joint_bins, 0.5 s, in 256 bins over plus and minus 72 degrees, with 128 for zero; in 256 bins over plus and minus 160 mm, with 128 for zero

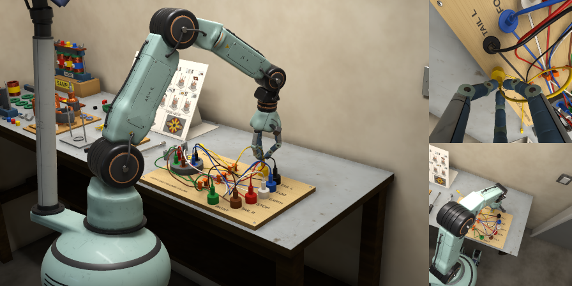R joints 24 19 100 9 56 -141, 424 -171 86, -3 9 -100, -37 92 10, 12, tips 0 -13 147, 12 7 147, -13 7 147. Torso joints 241. Base. Camera -943 -977 782, 75 54 -38, 57 -82 -5

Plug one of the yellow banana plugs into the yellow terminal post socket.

128 129 129 128 126 128 0 128 131 127 124 125 127 131 126 127 128 128 128 128
